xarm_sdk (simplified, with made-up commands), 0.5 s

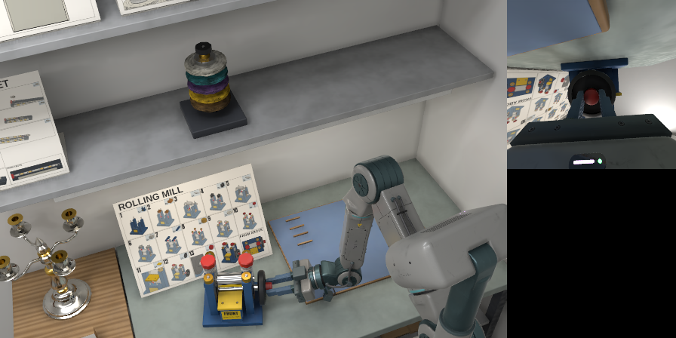R 473 275 71, 32 91 -27, -94 33 -1, 27. Base. Camera -441 553 1417, 71 -20 -68, -33 -94 -6
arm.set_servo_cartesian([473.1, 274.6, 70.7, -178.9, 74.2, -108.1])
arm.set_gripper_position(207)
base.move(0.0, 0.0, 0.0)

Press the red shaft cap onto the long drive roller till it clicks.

arm.set_servo_cartesian([472.9, 275.2, 70.5, -178.7, 74.2, -107.8])
arm.set_gripper_position(323)
